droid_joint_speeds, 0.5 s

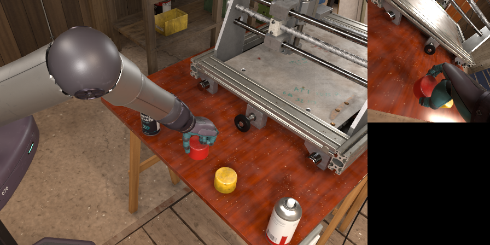R joints 1 64 39 98 55 -22 -88, 536 295 78, 0 0 -100, 80 60 0, 57, tips 15 9 125, 24 81 125, 7 82 125, -10 40 59, -21 40 54. Torso joints 741. Camera 553 -389 804, -7 73 -68, 100 9 0

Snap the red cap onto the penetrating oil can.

[0.17, -0.31, -0.11, -0.19, 1.24, 0.03, -0.90, 0.56, 0.000, 0.000, 0.000, 0.000, 0.000, 0.000, 0.000, 0.000, 0.000, -0.002, 0.003, -0.004, -0.001, 0.003, -0.006, 0.001]
